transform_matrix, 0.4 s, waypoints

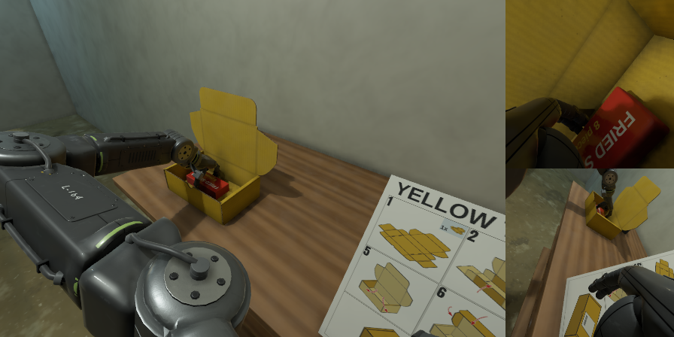R 293 73 962, 0 0 -100, -4 100 0, 81, tips 12 -11 103, 20 89 104, 6 90 105, -8 34 56, -18 33 50. L 168 708 845, -10 19 -98, -87 -49 0, 65, tips 13 -1 105, 20 -78 106, 5 -78 105, -9 -34 55, -18 -33 48. Base. Head 69 33. Camera 84 85 1296, 30 78 -55, 93 -36 0
right matrix: -0.999 -0.035 0.001 0.293 -0.035 0.999 -0.001 0.073 -0.001 -0.001 -1.000 0.962; gripper: 0.081; thumb: 0.012 -0.011 0.103; index: 0.020 0.089 0.104; middle: 0.006 0.090 0.105; ring: -0.008 0.034 0.056; little: -0.018 0.033 0.050
left matrix: 0.482 -0.871 -0.099 0.168 -0.851 -0.492 0.186 0.708 -0.211 -0.005 -0.978 0.845; gripper: 0.065; thumb: 0.013 -0.001 0.105; index: 0.020 -0.078 0.106; middle: 0.005 -0.078 0.105; ring: -0.009 -0.034 0.055; little: -0.018 -0.033 0.048
base: 0.000 0.000 0.000
head: 1.201 0.580

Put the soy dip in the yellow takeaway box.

right thumb: 0.012 -0.010 0.103; little: -0.017 0.033 0.050
left matrix: 0.467 -0.879 -0.097 0.170 -0.859 -0.477 0.186 0.703 -0.210 -0.004 -0.978 0.900; gripper: 0.070; thumb: 0.013 0.002 0.105; index: 0.020 -0.080 0.106; middle: 0.005 -0.081 0.105; little: -0.017 -0.033 0.050
head: 1.199 0.580
